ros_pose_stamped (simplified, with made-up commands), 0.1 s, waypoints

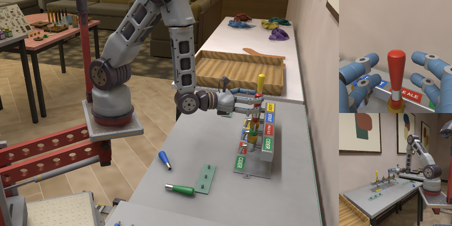R 771 -316 210, 99 -15 -5, -15 -99 3, 46, tips 18 -31 146, 18 31 147, -18 31 146, -18 -31 146. Base. Camera 130 -1254 700, 29 85 -45, 95 -31 2
pose: {position: {x: 0.7713, y: -0.3160, z: 0.2101}, orientation: {x: 0.724, y: -0.045, z: 0.686, w: 0.060}}
gripper: {position: 0.0463}
thumb: {thumb_x: 0.0180, thumb_y: -0.0311, thumb_z: 0.1464}
index: {index_x: 0.0184, index_y: 0.0312, index_z: 0.1469}
middle: {middle_x: -0.0184, middle_y: 0.0308, middle_z: 0.1464}
ring: {ring_x: -0.0184, ring_y: -0.0309, ring_z: 0.1464}
base: {forward: 0.0000, left: 0.0000, turn_left: 0.000}

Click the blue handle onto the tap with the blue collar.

pose: {position: {x: 0.7500, y: -0.3091, z: 0.2549}, orientation: {x: 0.720, y: -0.022, z: 0.688, w: 0.084}}
gripper: {position: 0.0466}
thumb: {thumb_x: 0.0180, thumb_y: -0.0310, thumb_z: 0.1464}
index: {index_x: 0.0184, index_y: 0.0320, index_z: 0.1467}
middle: {middle_x: -0.0184, middle_y: 0.0318, middle_z: 0.1461}
ring: {ring_x: -0.0184, ring_y: -0.0314, ring_z: 0.1459}
base: {forward: -0.0002, left: -0.0002, turn_left: 0.000}
